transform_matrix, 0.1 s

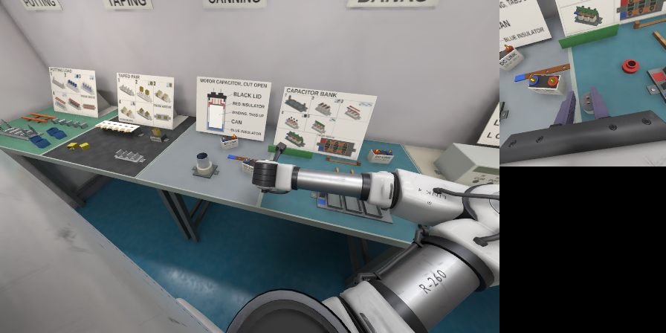R 678 190 96, 73 17 -66, 24 -97 1, 28. Base. Camera 242 41 536, 64 37 -67, 50 -87 0
matrix: 0.644 0.236 0.727 0.678 0.162 -0.972 0.172 0.190 0.747 0.007 -0.664 0.096; gripper: 0.028
base: 0.000 0.000 0.000

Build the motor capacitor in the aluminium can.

matrix: 0.644 0.241 0.726 0.681 0.165 -0.971 0.176 0.182 0.747 0.006 -0.665 0.084
